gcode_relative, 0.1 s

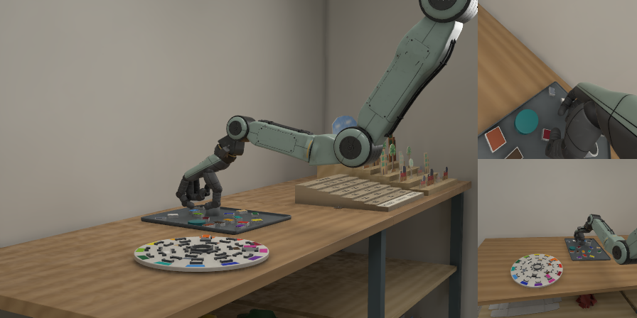R 753 73 36, 0 1 -100, 98 21 0, 17, tips 22 31 129, 23 81 131, 8 53 90, -13 48 80. Base. Camera -444 1566 364, 58 -81 -10, -82 -58 0

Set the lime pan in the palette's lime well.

G91 G1 X9.8 Y-11.9 Z-2.1 A-0.2 B0.2 C-1.0 S17.2
